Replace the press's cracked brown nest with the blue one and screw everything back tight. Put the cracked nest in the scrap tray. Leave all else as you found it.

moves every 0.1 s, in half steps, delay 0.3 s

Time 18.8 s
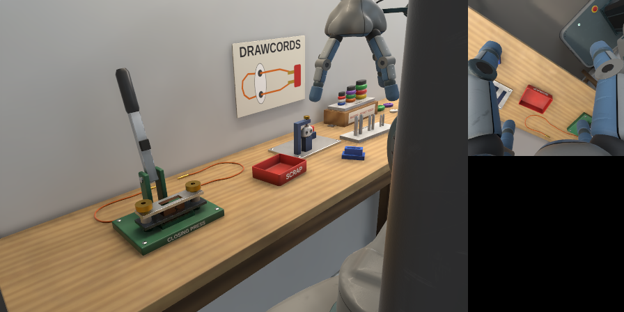C521 R557532423500600500413500451160t500407658i593500658m500593658r407500658e567475353

hold
R500494500
R500480500e500482500
R500464500e500464500
R500452500e500454500
R500456500e500454500
R498468499e500464500
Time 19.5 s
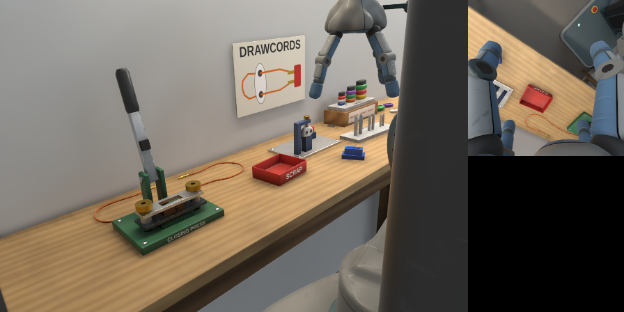C521 R557528423500600500413500451160t500407658i593500658m500593658r407500658e567472353

R500486500
hold
hold
hold
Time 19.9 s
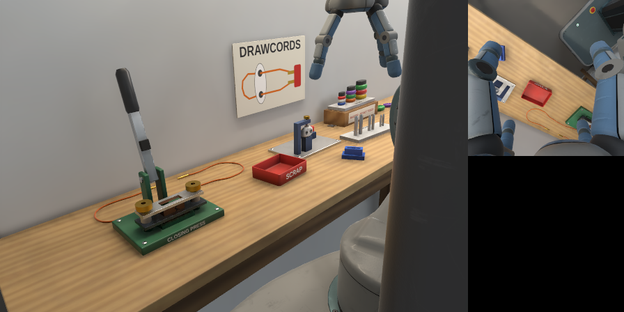C521 R557521423500600500413500451160t500407658i593500658m500593658r407500658e567465353

R497500498500502500500t500501500i499500500m500499500r501500500
R480506490500512500500t500512500i488500500m500488500r512500500e501500486
R455512480500524500500e502502477
R427520464500538500500t500511499i489500499m500489499r511500499
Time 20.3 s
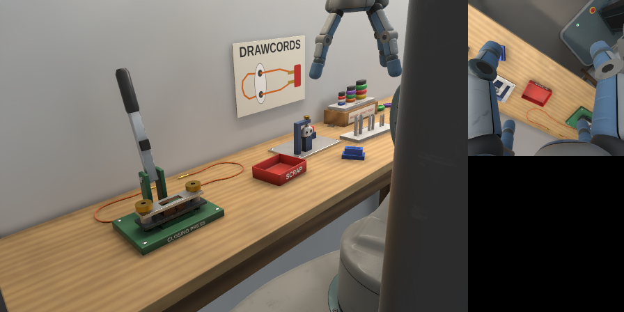C521 R557521423500600500413500451160t500407658i593500658m500593658r407500658e567465353

R407528455500550500500t500511499i490500499m500490499r510500499
R395534451500558500500t500512500i489500500m500489500r511500500
R392534448500560500500t500513500i488500500m500488500r512500500
R390534447500560500500t500513500i488500500m500488500r512500500
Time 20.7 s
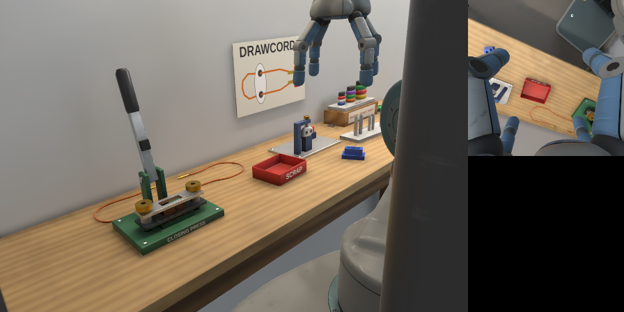C521 R544525416500600500403500475138t500422657i579500657m500579657r421500657e567466348

R388534446499560502500t500505500i488500500m500488500r512500500
R387534448499560502500t500505500i495500500m500495500r505500500
R390534447499560502500t500503500i495500500m500495500r505500500
R392534448499560502500t500505500i494500500m500494500r506500500
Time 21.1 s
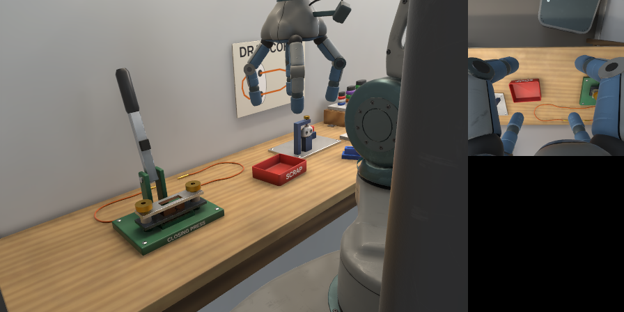C521 R521533405501600501402501519109t500437657i565500658m500565658r435500658e564468347

R398532450499556502500t500515499i478500498m500478498r522500498
R418524463499544502500t500505500i493500500m500493500r507500500e460494521
R443516473499530502500t500497500i504500500m500504500r496500500e471494516
R472508487498516503500
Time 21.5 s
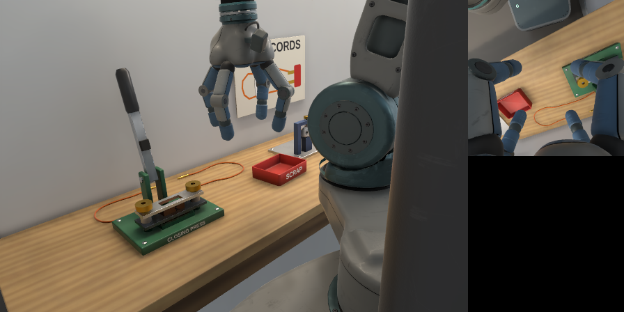C521 R499540395501600501419501558092t500444657i555500657m500555657r445500657e556468352

Rt500495500
R500500500
hold
hold
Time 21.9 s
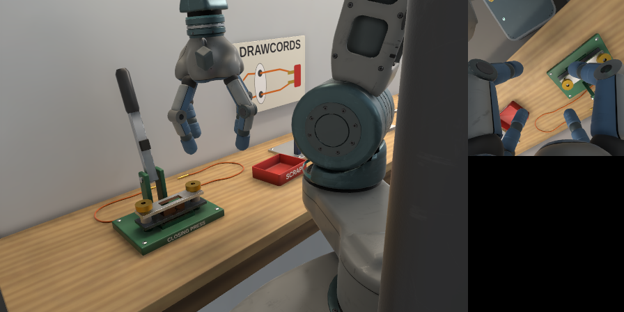C521 R491542391500600500428500570098t500441657i558500657m500558657r442500657e552467354

R496500502500508500500t500512500i488500500m500488500r512500500
R491500506502522501500
R482500511500548503500t500512500i488500500m500488500r512500500
R475500517500572503500t500512500i488500500m500488500r512500500
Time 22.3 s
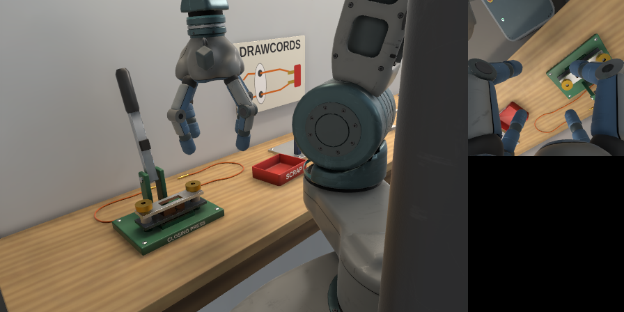C521 R491542391500600500430500571095t500443657i557500658m500557658r443500658e551467354

R469500519499586504500t500512500i488500500m500488500r512500500
R466498520499594504500t500512500i488500500m500488500r512500500
R468498521499596504500t500504499i493500498m500493498r507500498
R468504521498594506500t500516494i475500490m500475490r525500490
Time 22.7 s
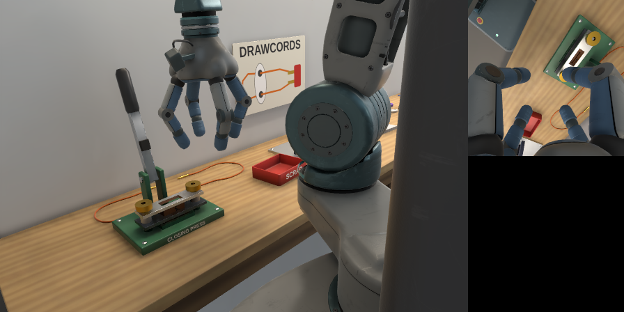C521 R486542394498600500469499595062t500460657i541500658m500541658r459500658e546467354

R471518519498580506500t500505499i492500498m500492498r508500498
R478536514498562503500t500514495i479500492m500479492r521500492
R487564508499536502500t500498501i502500502m500502502r498500502
R495580504502516501500t500493503i511500505m500511505r489500505
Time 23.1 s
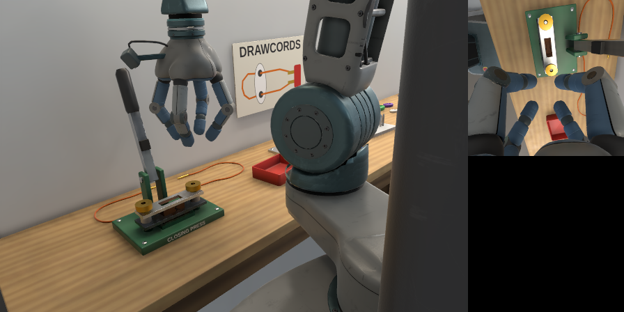C521 R479544398495600501533501594030t500474654i523500653m500523653r477500653e538466354

R502568501
R503542500
R501520498i504500501m500504501r496500501
R500508500
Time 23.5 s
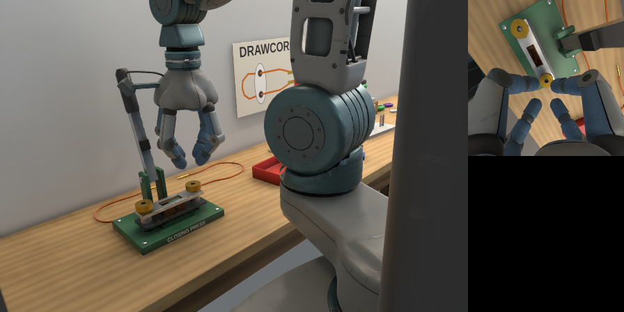C521 R477558400495600501549501587040t500469657i529500656m500529656r471500656e533465357

hold
R500500500
hold
hold
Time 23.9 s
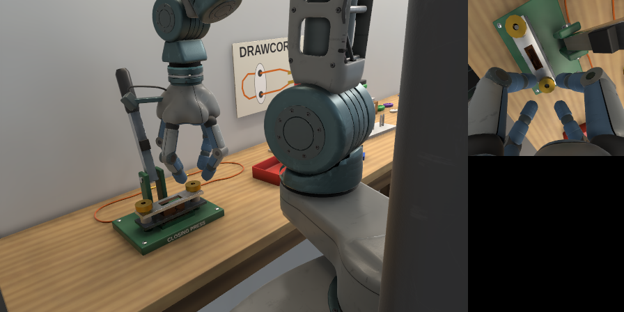C521 R477560400495600502549501587045t500468657i533500657m500533657r467500657e532465357

R500502500
R500506500
R499510502
R499512502
R500512500
R500512500
R500510500499498502500
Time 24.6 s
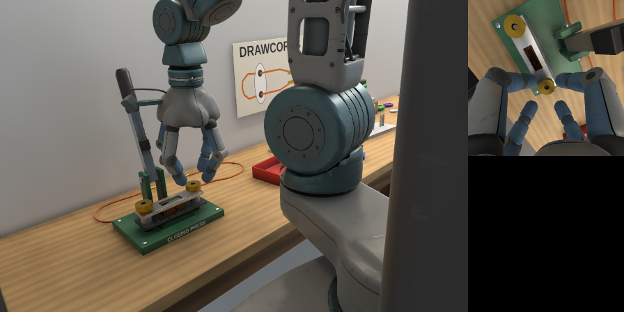C521 R477562400495600502549501587045t500468657i533500657m500533657r467500657e531465358

R499510502
R500510500500500500500
R500512500
R500512500
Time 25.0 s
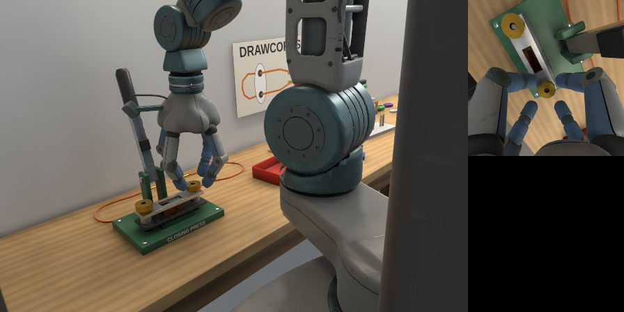C521 R477565400494600501548502588045t500468657i533500657m500533657r467500657e530465359

R500512500
R500510500
R500510500
R500512500
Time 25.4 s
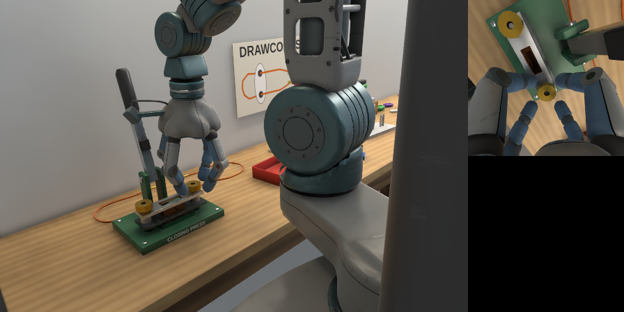C521 R477567400494600501548501588045t500468657i533500657m500533657r467500657e529465360

R500512500
R502500501t500499501
Rt500498501
Rt500498501
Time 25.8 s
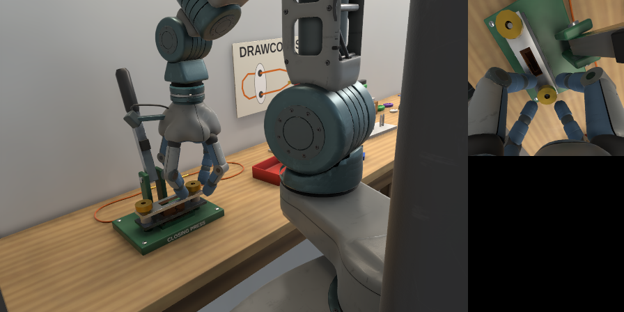C521 R477568400494600501548502588044t500469656i533500657m500533657r467500657e528465361

R500500500
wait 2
R500498500t500505500i495500500m500495500r505500500
R500494500
Rt500506500i495500500m500495500r505500500
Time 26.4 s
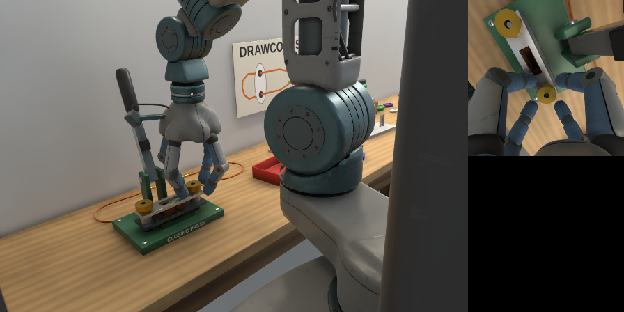C521 R477568400494600501548502588046t500467658i533500657m500533657r467500657e528465360

Rt500505500i495500500m500495500r505500500
Rt500505500i495500500m500495500r505500500
Rt500505500i495500500m500495500r505500500
Rt500505500i495500500m500495500r505500500
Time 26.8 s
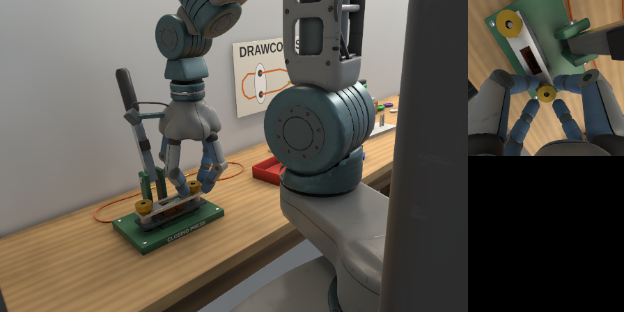C521 R477567400494600502548501588034t500474658i527500657m500527657r473500657e529465360

Rt500505500i495500500m500495500r505500500
R500500500t500500499i500500499m500499500r505500500
R500500500500496500500t500506497i492500496m500492496r507500496
R500502500500478500500t500517491i475500486m500475486r523500487
